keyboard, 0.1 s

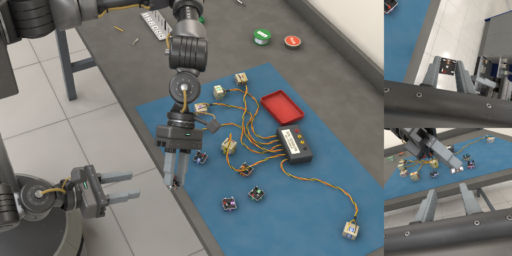R -101 983 702, 89 23 38, 39 0 -92, 43. L -2 983 719, -9 69 -72, -69 -57 -45, 28. Camera 1061, 3 75 67, 100 -4 0

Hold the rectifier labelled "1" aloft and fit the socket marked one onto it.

L> a9 r3 w1 k2 e1 j3 x27
